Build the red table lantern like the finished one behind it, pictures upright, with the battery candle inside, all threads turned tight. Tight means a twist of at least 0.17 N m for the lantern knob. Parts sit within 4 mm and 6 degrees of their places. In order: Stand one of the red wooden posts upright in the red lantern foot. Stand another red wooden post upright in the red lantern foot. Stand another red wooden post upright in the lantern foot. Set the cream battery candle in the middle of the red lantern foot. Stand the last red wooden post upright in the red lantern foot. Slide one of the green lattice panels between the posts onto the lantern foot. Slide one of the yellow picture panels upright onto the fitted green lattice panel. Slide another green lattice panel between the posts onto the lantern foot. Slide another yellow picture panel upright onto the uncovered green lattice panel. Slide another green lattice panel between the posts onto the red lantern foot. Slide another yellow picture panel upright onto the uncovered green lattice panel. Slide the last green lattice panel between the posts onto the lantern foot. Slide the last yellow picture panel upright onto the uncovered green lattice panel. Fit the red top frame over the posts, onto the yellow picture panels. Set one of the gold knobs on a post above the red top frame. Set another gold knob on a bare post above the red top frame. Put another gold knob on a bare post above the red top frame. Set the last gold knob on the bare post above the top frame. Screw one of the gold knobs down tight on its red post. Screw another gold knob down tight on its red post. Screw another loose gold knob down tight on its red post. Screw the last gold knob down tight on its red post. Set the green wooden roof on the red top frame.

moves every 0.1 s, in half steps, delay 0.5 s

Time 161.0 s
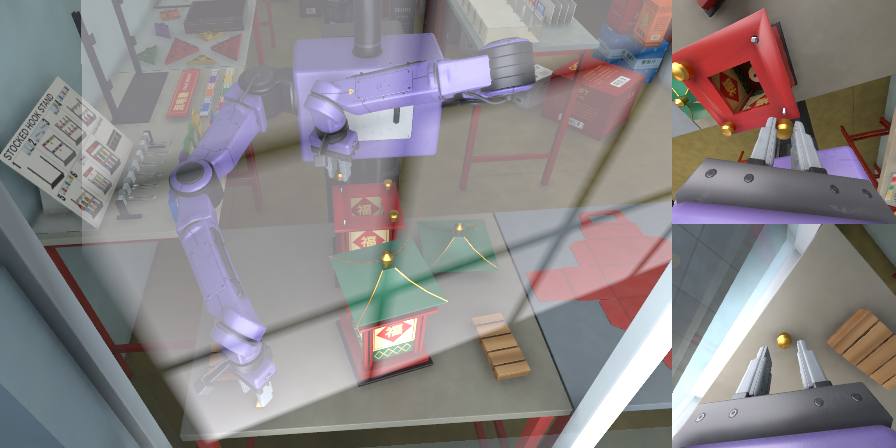C544 R454729372500600500422500562038e424658449 L497679482509598518411500546024e572603458

hold
hold
hold
L499508501
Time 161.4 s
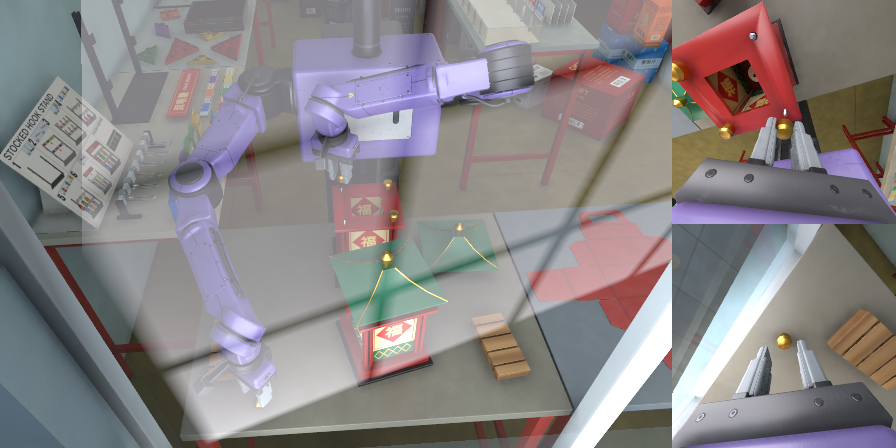C544 R453729372500600500422500562038e424658449 L498681482510598518411500546024e572604457

L500518503
L500530503
L500534503e494520489
L500532500
L500526500
L500518500
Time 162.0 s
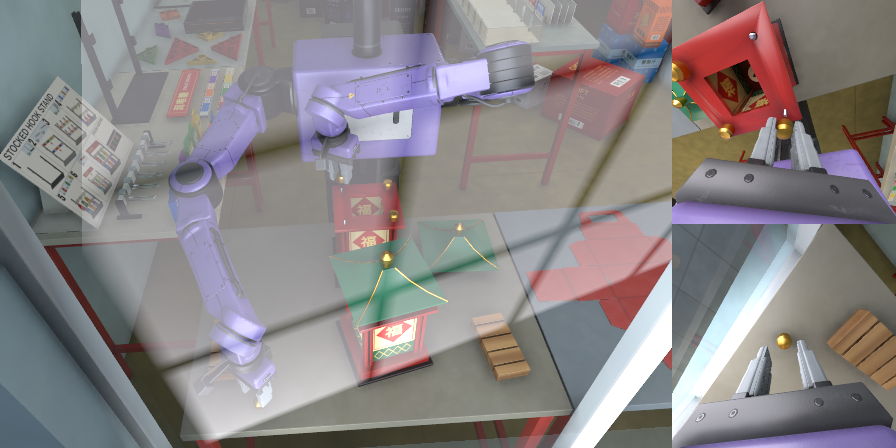C544 R454729372500600500422500562038e424658449 L498682482510598519411500546024e572604457

L500514500
hold
hold
hold
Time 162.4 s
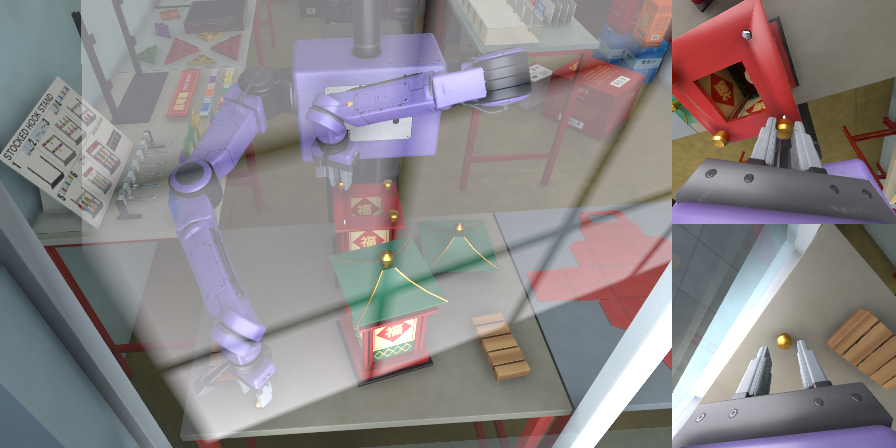C544 R454729372500600500422500562038e424658449 L497687482510598519411500546024e570606456

hold
R500508500
R500518500 L500502500
R500538500
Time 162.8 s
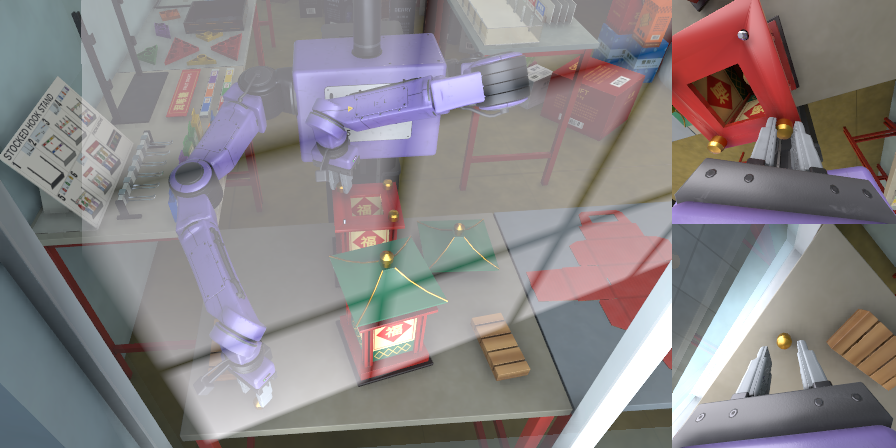C544 R453729372500600500422500562038e424658449 L497689482510598519411500546024e570608455

R500552500 L500502500500500500514
R500552500
R500542500
hold
R501512501499500501462 L501498501
L501486501
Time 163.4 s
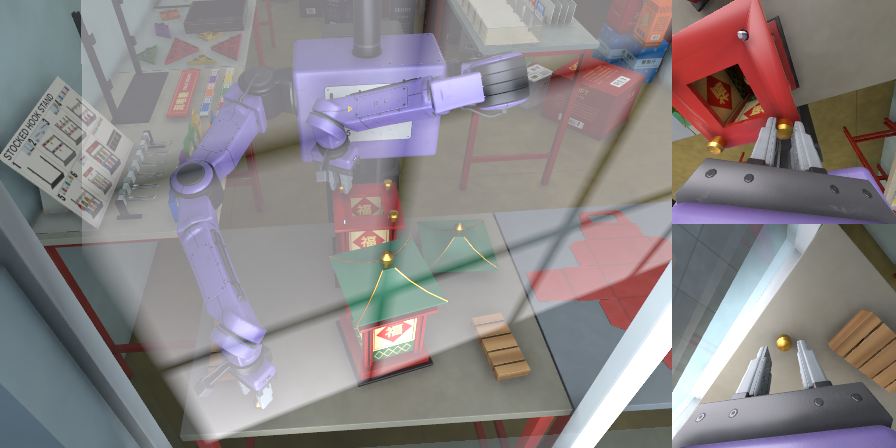C544 R453731372500600500422500562038e424659449 L497689482510598519411500546024e570608455

L501472501
R500502500500500500500 L506456497
L515448493499500501500
L543450481496500502500
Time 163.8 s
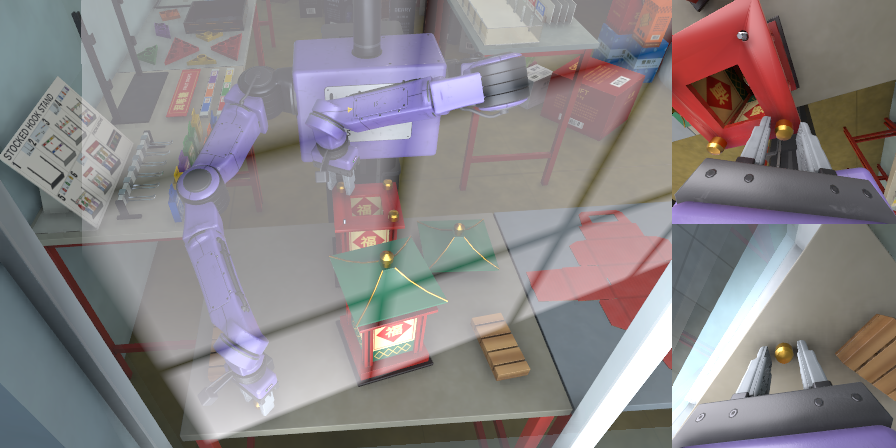C544 R453739372500600500422500562038e427662449 L497689482510598519411500546038e570608455

R500500500 L574454466493500504500
R500488500 L609456450490500504500e633488523
R500474503 L633454439489500506500e663496535
R504452510500496500500e473486508 L649452435487500505500e675506551
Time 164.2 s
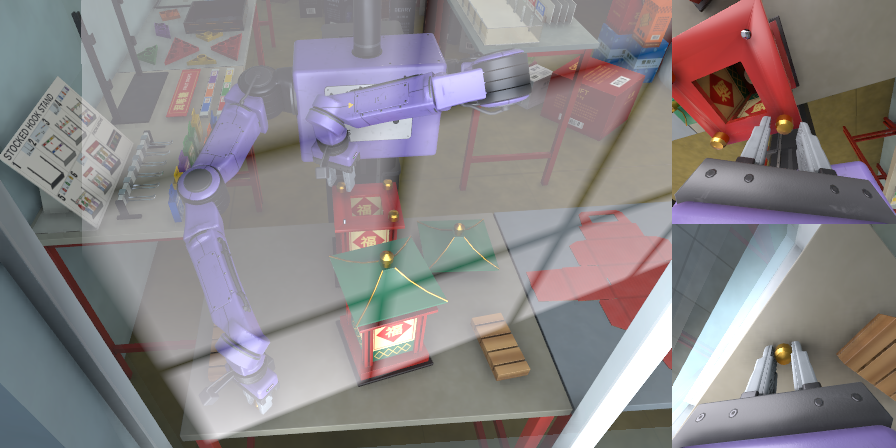C544 R453739372500600500422500562024e427662449 L498686482510598518411500546038e571606456

R509436522500490500500e459480514 L654450434486500506500e677514570
R520426552500478500500e438474524 L654450434486500506500e672526584
R531420580500466500500e423470534 L651450434486500506500e659538594
R540422605501456499500e417468543 L643454437487500505500e636546597
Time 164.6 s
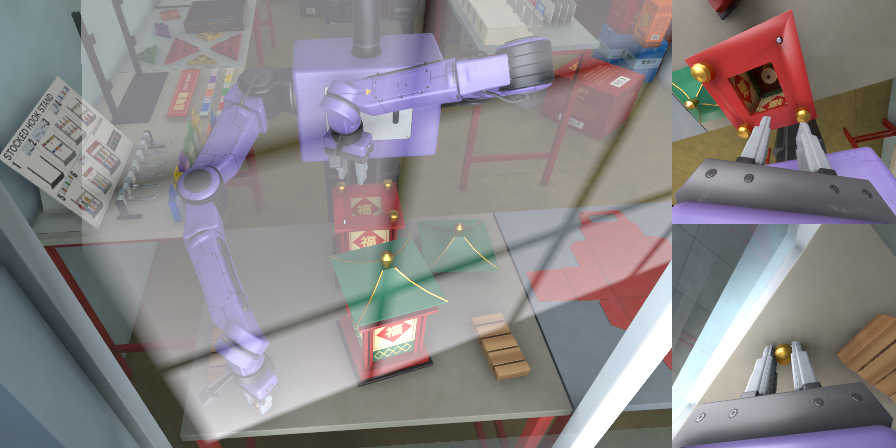C544 R453739372500600500422500562024e427662449 L507678478507599515411500546038e583603458

R545424621503450500500e423468546 L632458443489500503500e612548594
R547424628503446500500e433468544 L604468455490500502500e581542575
R545424629503446500500e440466542 L574476469
R544422628503446500500e450466538 L542486482496500499500
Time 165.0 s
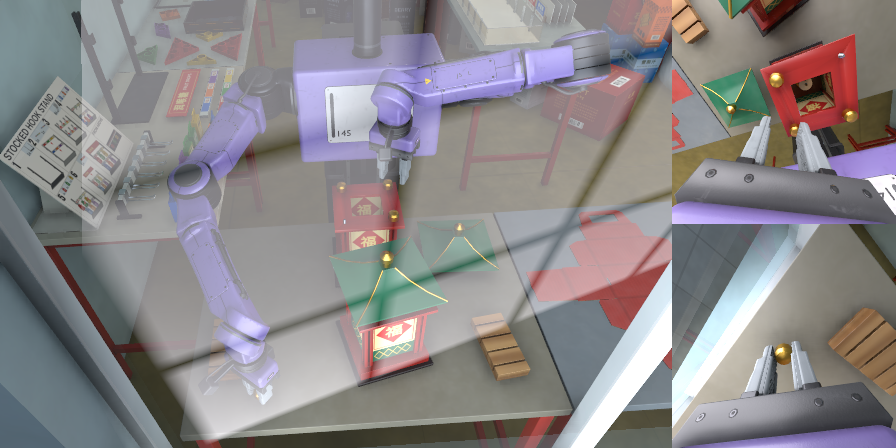C544 R455730375500600499419500559024e421659451 L530671468503600508411499546038e611604467

R545422626503446500500e462470531
R549420625503446500500 L507498496
R556420623503446500500
R563422622503446500500
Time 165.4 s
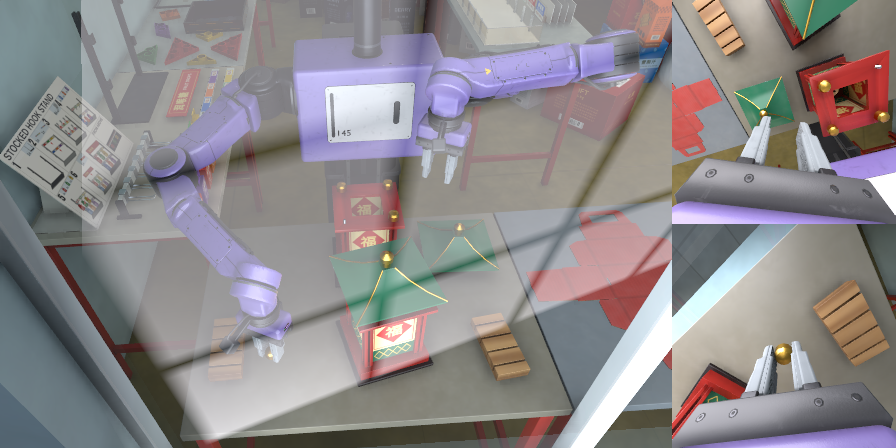C544 R461718392500600499407500537024e409654458 L550664459500600502411499546038e631612482

R569424619503448500500
R576426617501448501500e517470480
R582428614501450501500e532466470 Le499502499
R586428610501450501500
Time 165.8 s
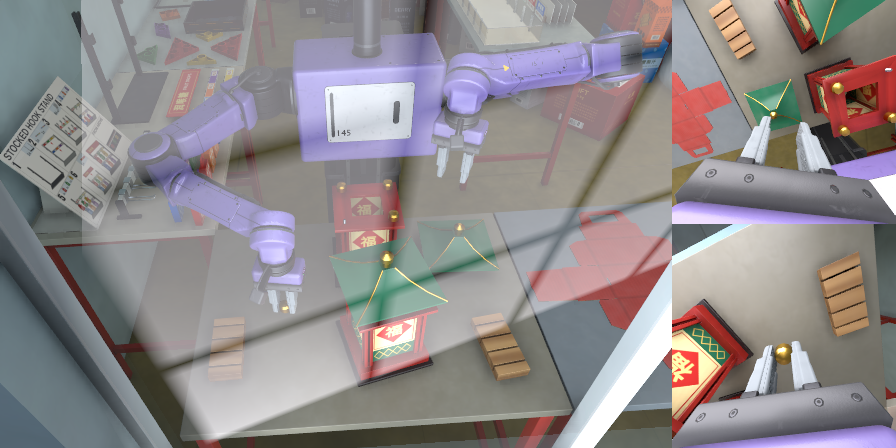C544 R468706411500600499400500509024e401649463 L556662456500600500411500546038e634614486

R589430607503452500500
R584440597503458500500
R575452583503464500500
R554474560501474499500
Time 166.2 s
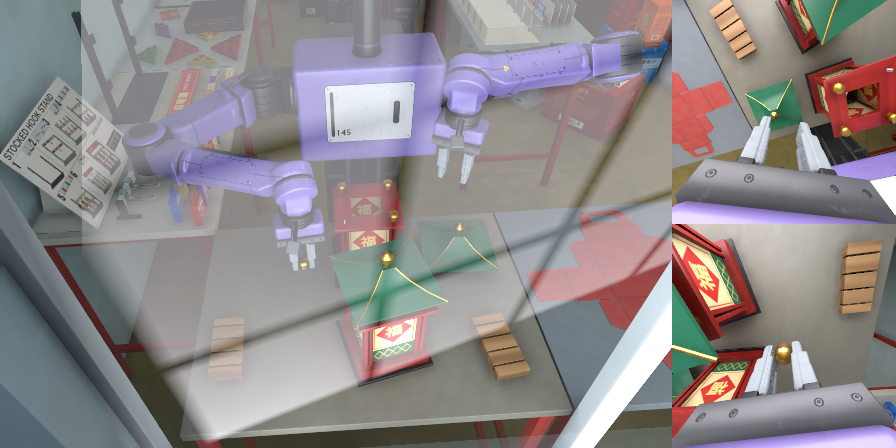C544 R478694430500600499402500481024e401643463 L556662456500600500411500546038e634614486

R535494539501482499500
R517510519
R509514508e510514493
R503512503e504516496
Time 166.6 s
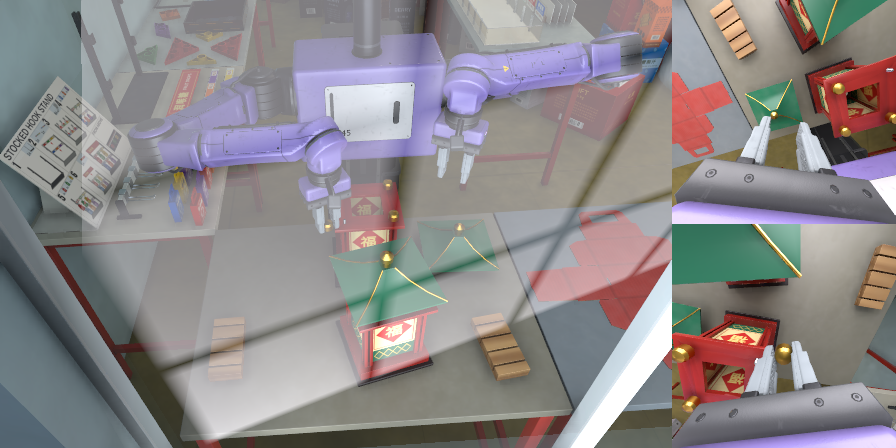C544 R491683446500600499410499457024e408637457 L556662456500600500411500546038e634614486

hold
hold
hold
hold
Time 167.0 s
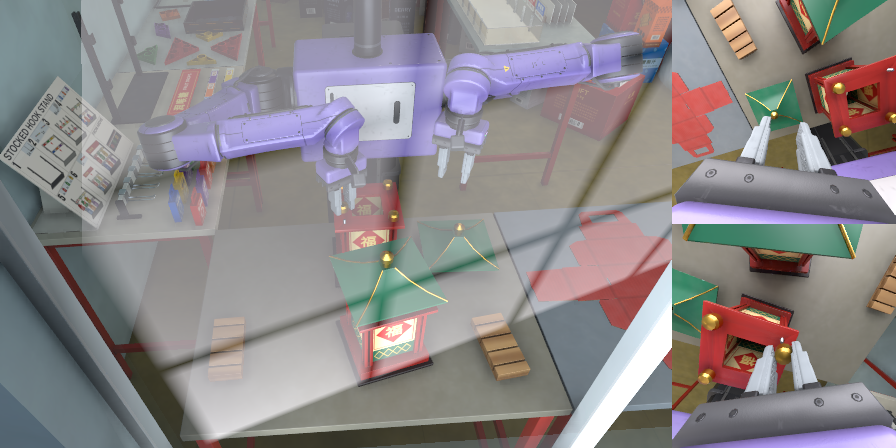C544 R498681454500600500416500446024e415634453 L556662456500600500411500546038e634614486

hold
hold
R500508500
R500516500
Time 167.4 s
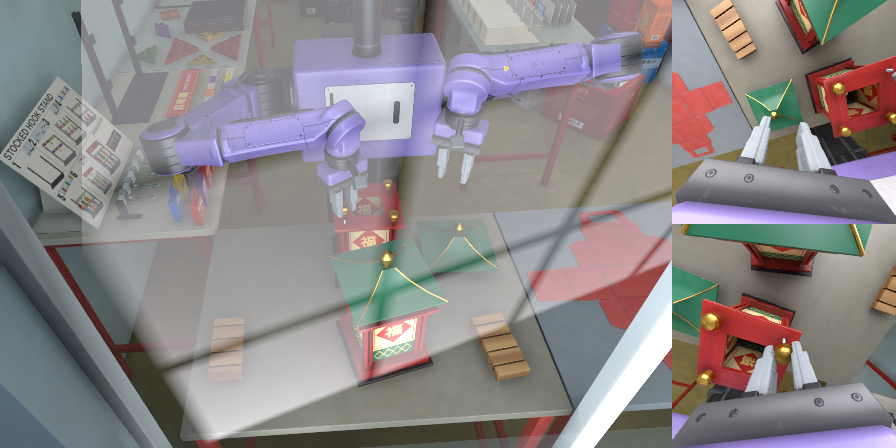C544 R499682455500600500416500446024e415635452 L556662456500600500411500546038e634614486

R500528500
R500532500
R500530500
R501524501
R501518501
R500514500
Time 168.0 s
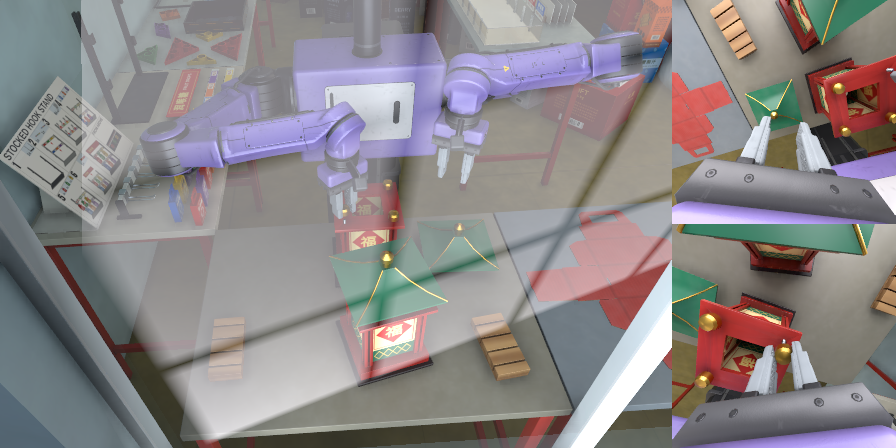C544 R499684455500600500416500446024e415636452 L556662456500600500411500546038e634614486

hold
hold
hold
R500500500
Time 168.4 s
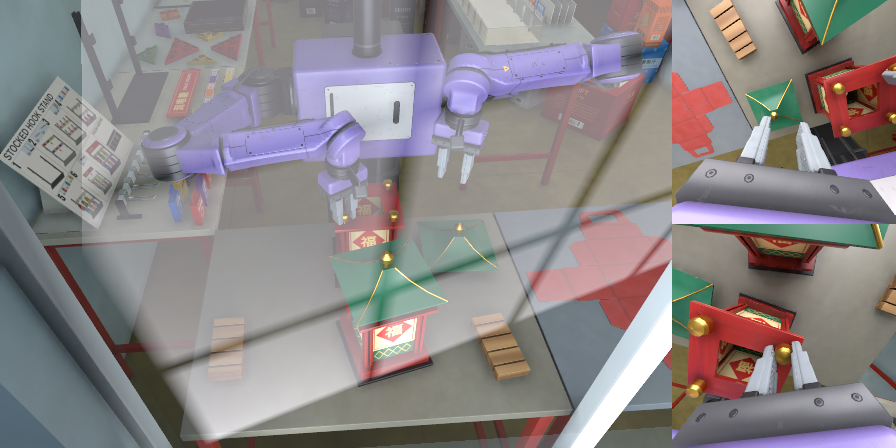C544 R499688454500600500416500446024e415639452 L556662456500600500411500546038e634614486

hold
hold
R500500500
R500502500
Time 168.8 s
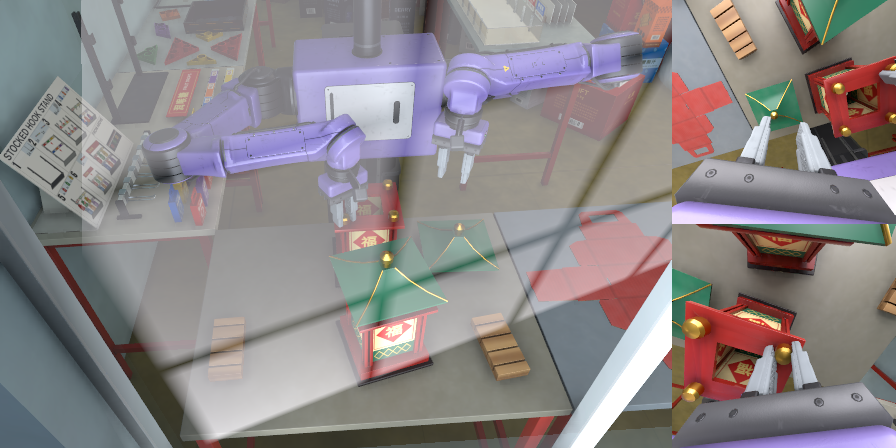C544 R499690455500600500416500446024e415640452 L556662456500600500411500546038e634614486

hold
R500502500500500500514
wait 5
R500498500
R500488500
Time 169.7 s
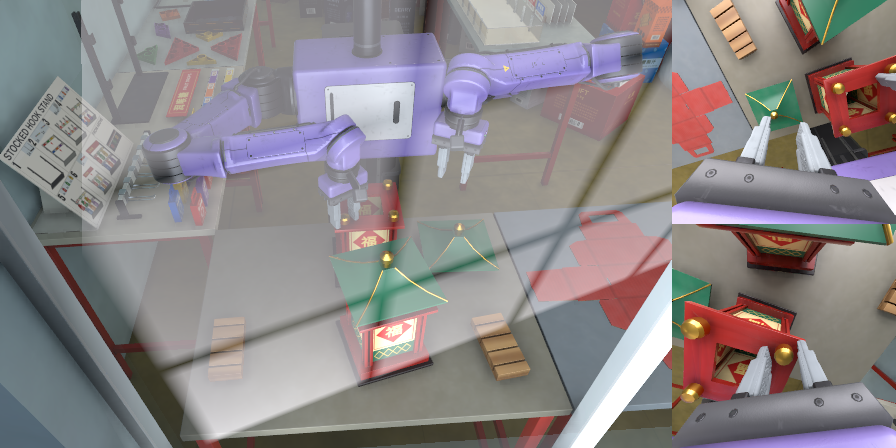C544 R499690454500600500416500446038e415640452 L556662456500600500411500546038e634614486

R500474500
R497458497
R490450493e493472507
R468454475e472480520
R444464455e454496534
R415476430e432506551
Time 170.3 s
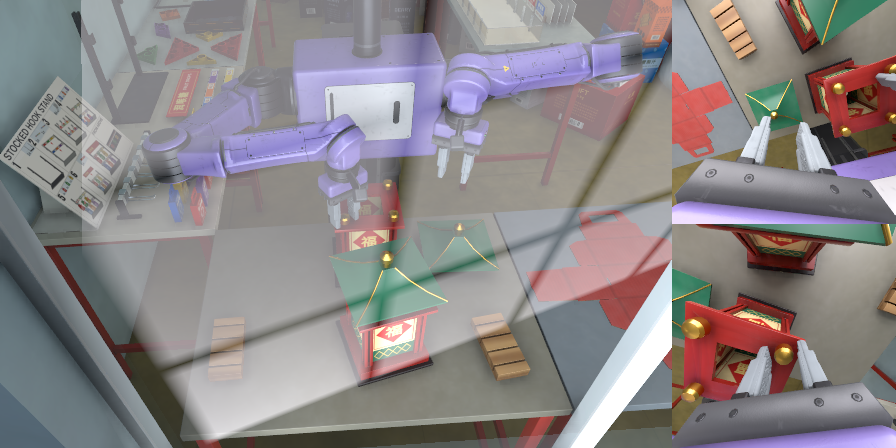C544 R499689454500600500416500446038e415640452 L556662456500600500411500546038e634614486

R395486413e425514561
R388492409e429522562
R395496416
R418498435
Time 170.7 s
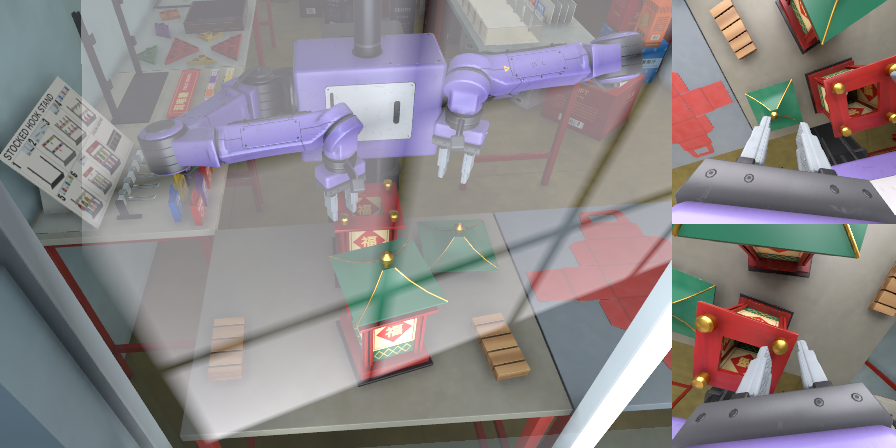C544 R497682453500600500416500446038e414636453 L556662456500600500411500546038e634614486

R442500453
R468500472
hold
hold
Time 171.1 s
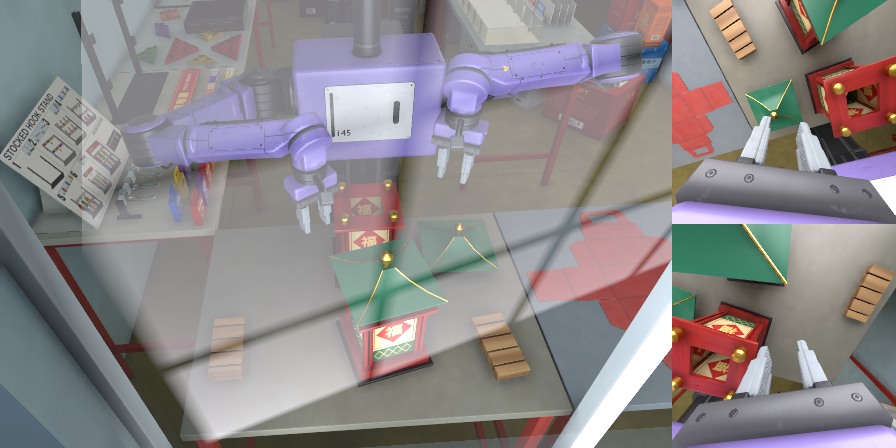C544 R481680440501600500416501446038e403638462 L556662456500600500411500546038e634614486

hold
hold
hold
R500500497 L500500497 B499500500
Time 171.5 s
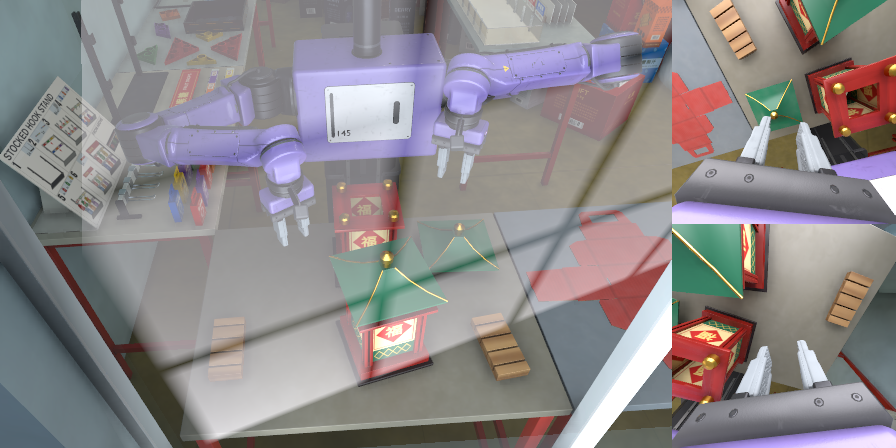C544 R472680432501600500416501446038e397640467 L556662456500600500411500546038e634614486

R500500494 L498500493 B497500500
R500500489 L500500489 B495500500
R501500484 L501498484 B493500500
R501500479 L501498479 B491500500
R501500473 L501500473 B488500500
R501500470 L502500469 B487500500
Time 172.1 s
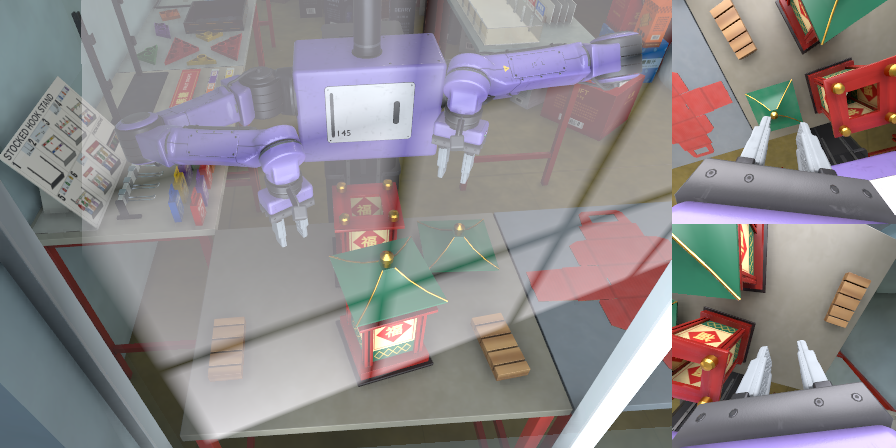C544 R472680432500600500416500446038e397640467 L556662456500600500411500546038e634614486

R501500467 L502500466 B486500500
R501500465 L502498463 B485500500
R501500459 L501500459 B483500500
R502500458 L501500459 B483500500
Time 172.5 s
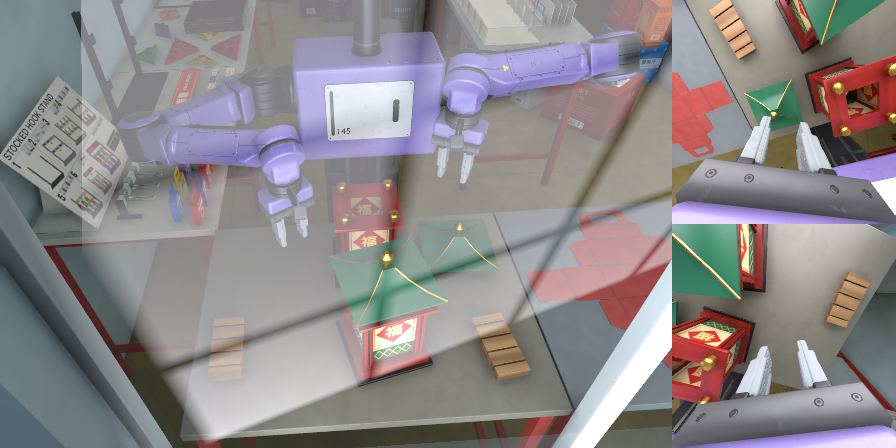C544 R472680432500600500416500446038e398640469 L556662456500600500411500546038e633614487

R502498458 L501500459 B483500499
R502500458e517510483 L502500458 B483500499
R502500455 L502500455 B483500500
R502500458 L502500458 B483500500
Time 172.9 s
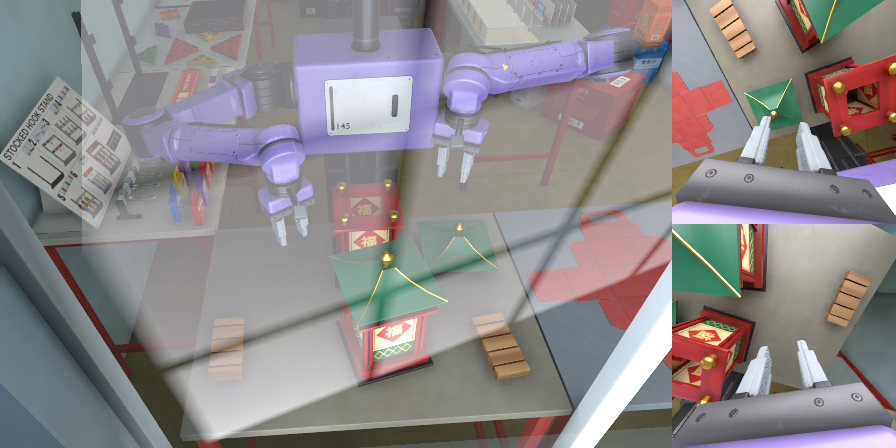C544 R472680433500600500416500446038e399640473 L556662457500600500411500546038e632614491

R501500459 L502500460 B484500500
R502500463 L502500463 B486500500
R499500466 L502500466 B488500500
R502500469 L501500467 B489500500
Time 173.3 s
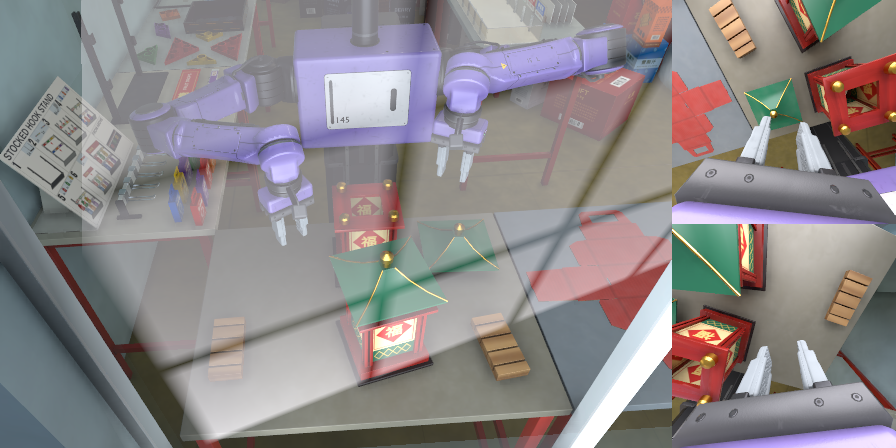C544 R472680433500600500416500446038e402640477 L556662457500600500411500546038e630614495

R501500473 L501500473 B490500500
R501500479 L500500480 B492500500
R500498486 L500500486 B495500500
R501500490 B497500500
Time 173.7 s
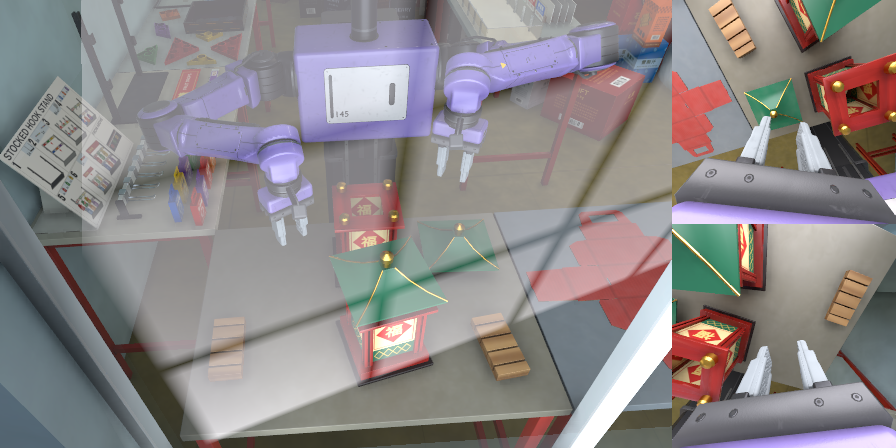C544 R472680433500600500416500446038e404641481 L556662457500600500411500546038e628614499

hold
hold
hold
hold
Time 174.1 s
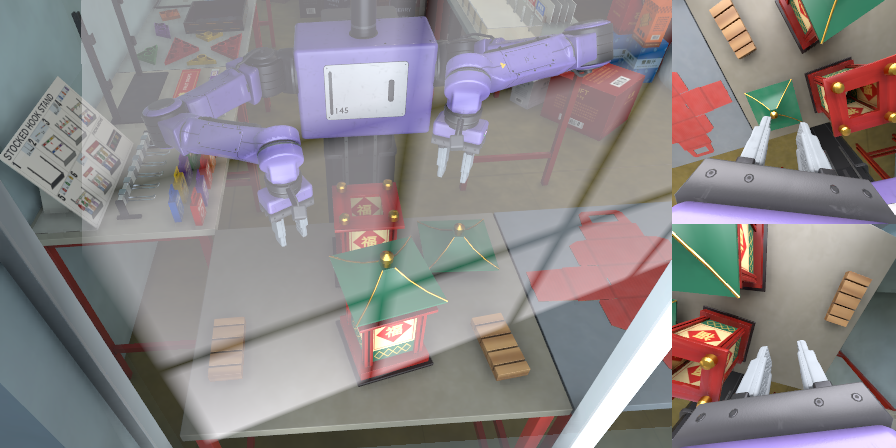C544 R472680433500600500416500446038e406641483 L556662457500600500411500546038e626614501

R507500507500492500500 L497500503500490500500
R516500515500480500500 L494502506500476500500
R533502529500460500500 L490506510500448500500
R550504543500440500500 L483510515500422500500
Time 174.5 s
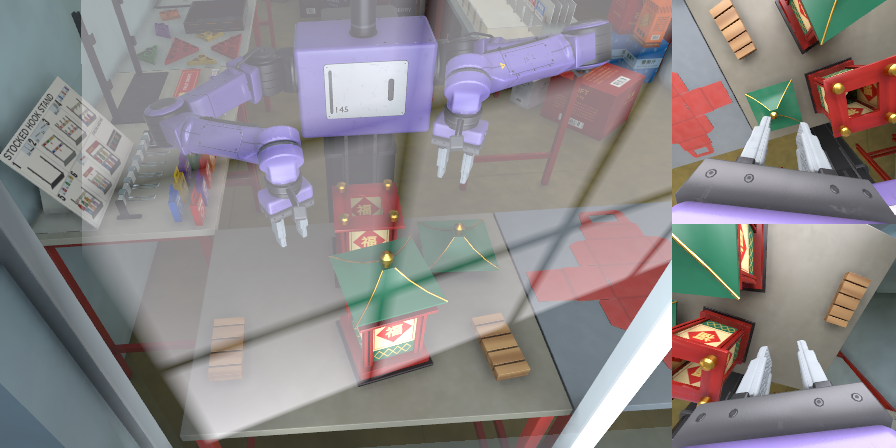C544 R472680432500600500416500446038e407641483 L556662456500600500411500546038e626614501

R568504559500420500500e524520484 L479514519500394500500
R578504569500406500500 L475516523500378500500
R584504575500400500500 L474516525500368500500e480458512
R586504575500398500500 L472516526500362500500e476456513
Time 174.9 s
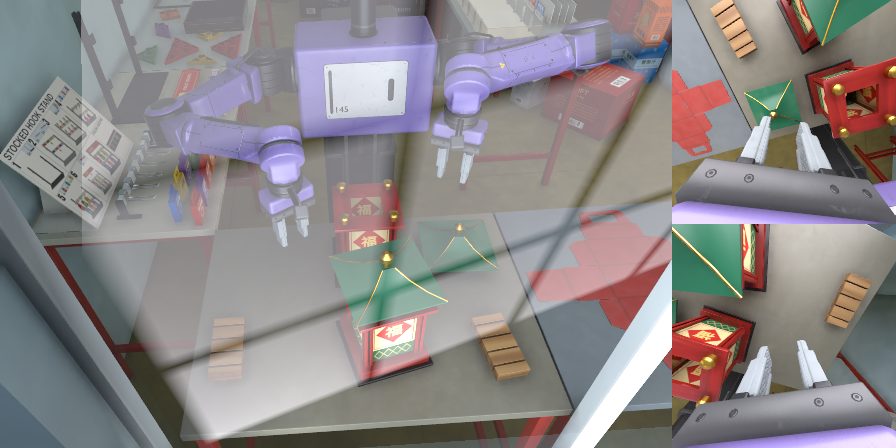C544 R473680433500600500418500443038e407641483 L555662456500600500409500542038e626614502

R582504568500404500500 L472516526500360500500e475454515
R575506558500414500500 L472518526500360500500e469448518
R555518541500438500500 L472516526500360500500e465444519
R535530528501460499500 L472516526500360500500e459442522
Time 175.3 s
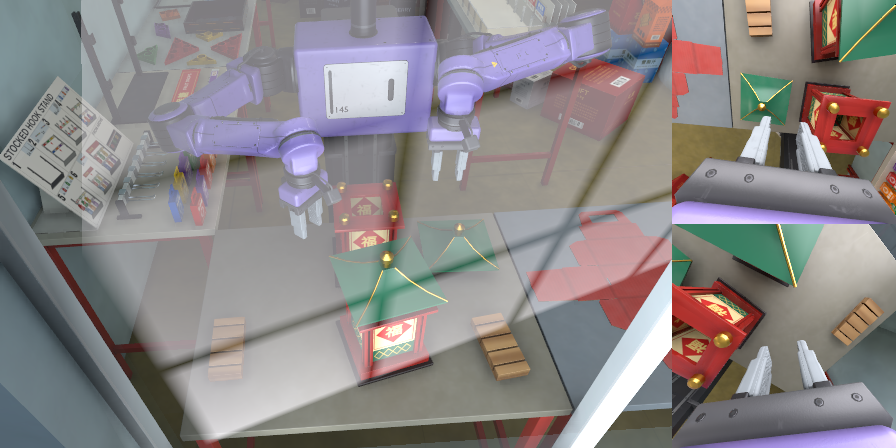C544 R482680441500600500444500417038e410643481 L552664459500600500400500495038e624609503

R517540514501480499500 L472516526500360500500e455440524
R506544506 L472518526500360500500e450440527
R501538501 L471518525500360500500e443440528
R500528500 L472518526500360500500e436440533
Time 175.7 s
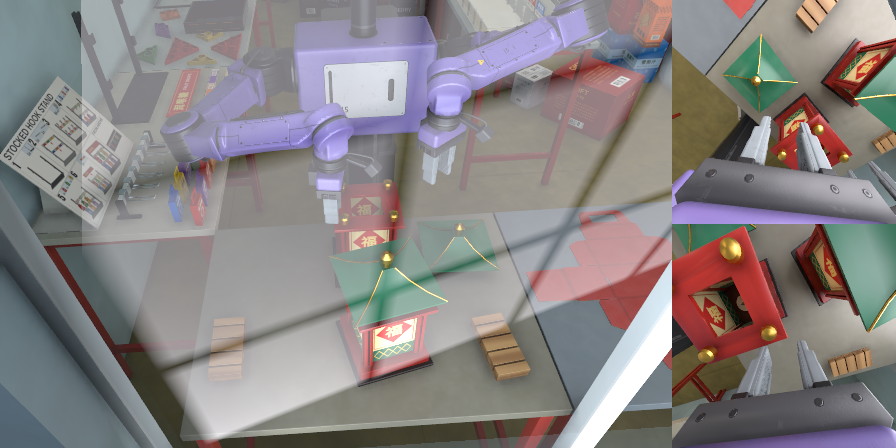C544 R494681451500600500494500400038e417647477 L548667463500600500430500428038e620602505

L472516526500362500500e430440535
L472516526500362500500e436450533
L474518525500362500500e448466520
L472518526500360500500e458476512
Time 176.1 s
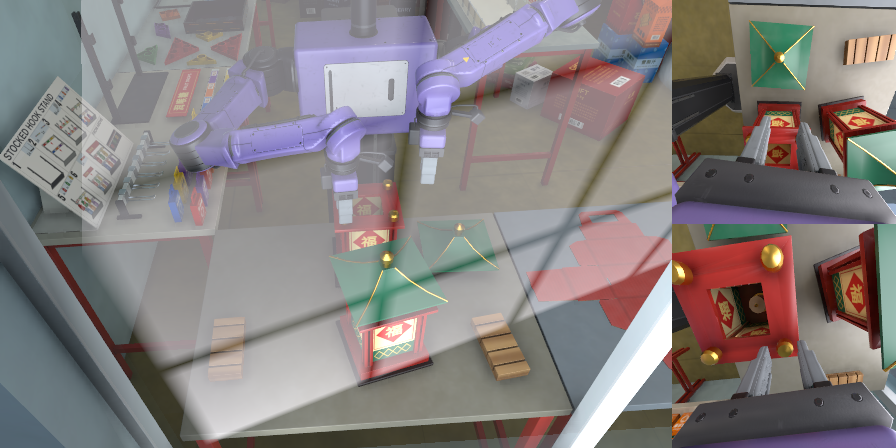C544 R499686455500600500512500401038e420652476 L544670467500600500498500400038e613592509

R500500500 L474518525499360501500e466484506
L474518525499360501500e470488502
L472518526499360501500e473492499
L472518526501360501500e473494496
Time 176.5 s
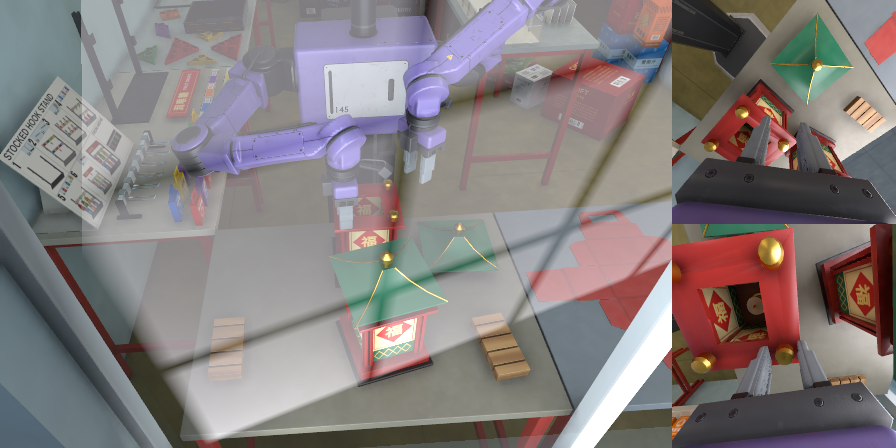C544 R499690455500600500512500401038e420655476 L539672471500600500567500426038e603583514

L472516526501360501500e473494496
L472516526501360501500e468490502
L472516526500360500500e449480518
L472516526500362500500e431472534
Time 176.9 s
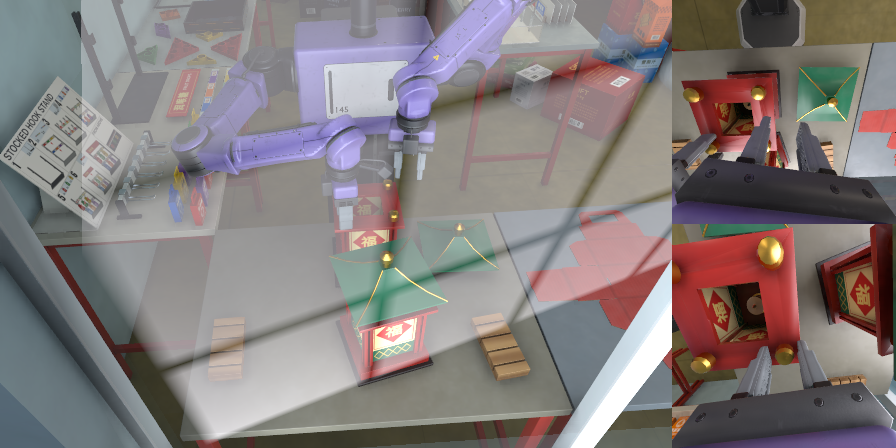C544 R499690455500600500512500401038e420655476 L535675475500600500600500492038e596579515

L474516525500372500500e422470544
L476518522499386501500e422476544
L482526516499414501500e429484534
L489534509499444501500e441492518
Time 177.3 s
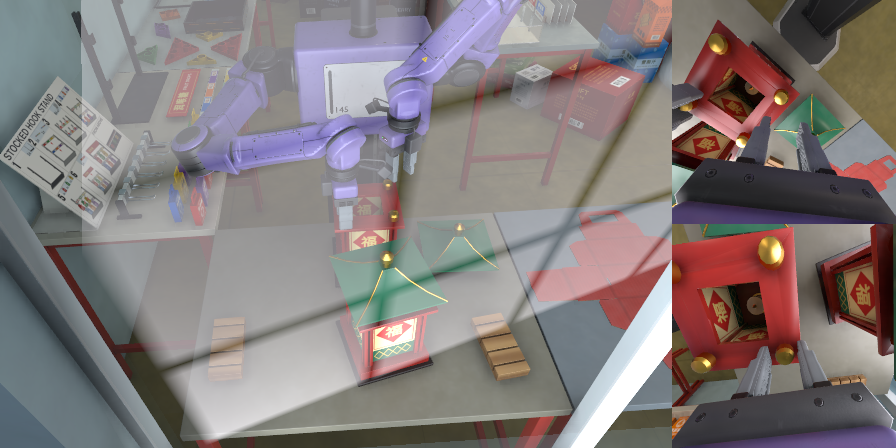C544 R499690455500600500512500401038e420655476 L531678479500600500578500562038e592578515

L496540504500470500500
L499542501
L499536501
L500526500
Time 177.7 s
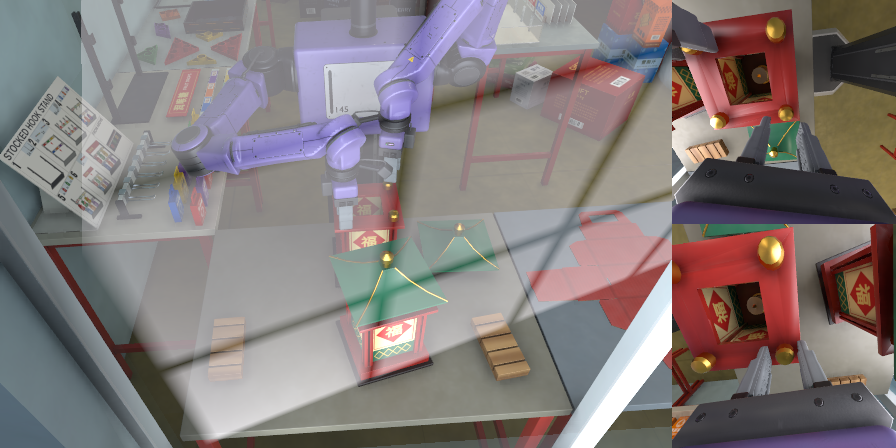C544 R499690455500600500512500401038e420655476 L527681483500600500519500598038e581574521

L500516500
hold
hold
L500500500
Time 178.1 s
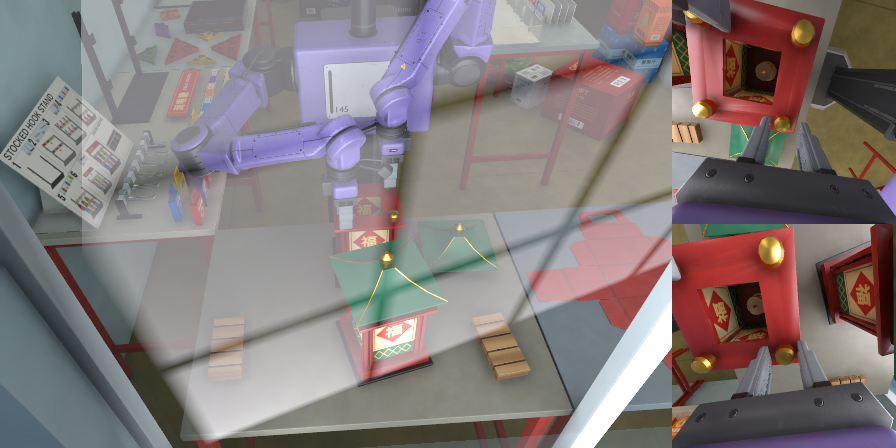C544 R499690455500600500512500401038e420655476 L525686484500600500493500600038e572573522

hold
hold
hold
L499500499
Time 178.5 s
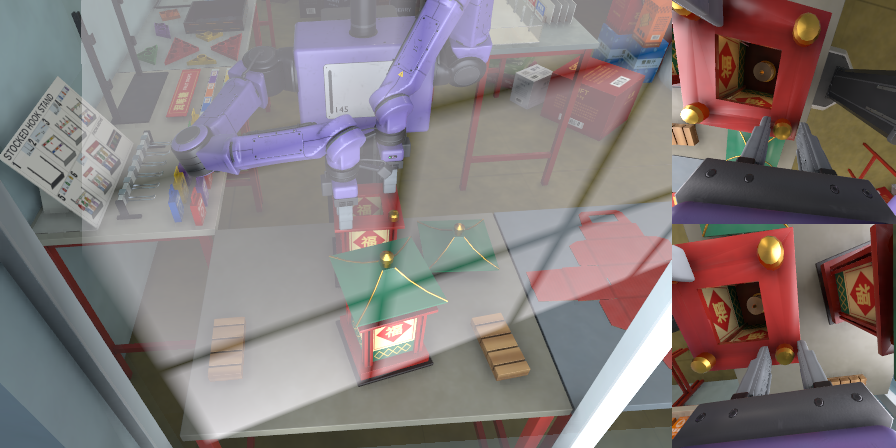C544 R499690455500600500512500401038e420655476 L525690484500600500493500600038e570574521

R501500499499500501462 L498500496500500500462
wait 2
R499500499500500500500
R499500499500508500500 L500500500499508501500
R499500499500546500500 L500500500499548501500
R500500500500590500500e493470499 L500500500499596501500e549516461
R500500500500628500500 L500500500500636500500
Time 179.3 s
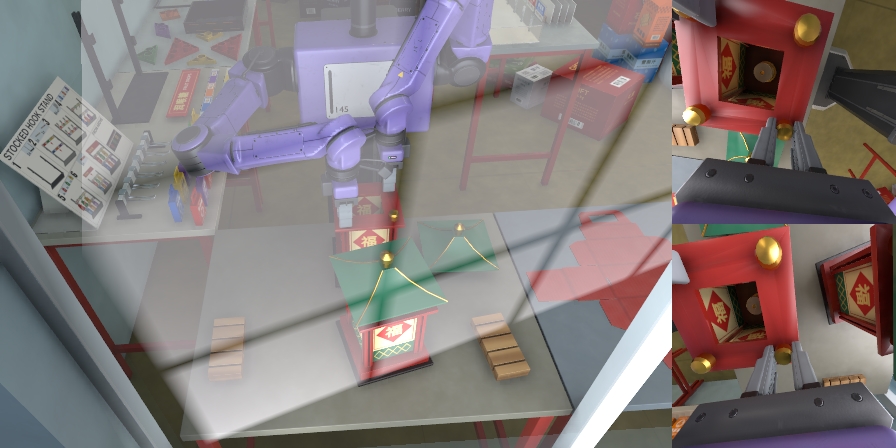C544 R499690455500600500512500401024e420654476 L525690484500600500493500600023e570574520

R500500500499646501500e490454499 L501500499500654500500e576534435
R500500500499652501500 L500500497500658500500
R500500500499652501500e494450500 L499500499500660500500e576550432
R500500500499654501500 L499500499500660500500
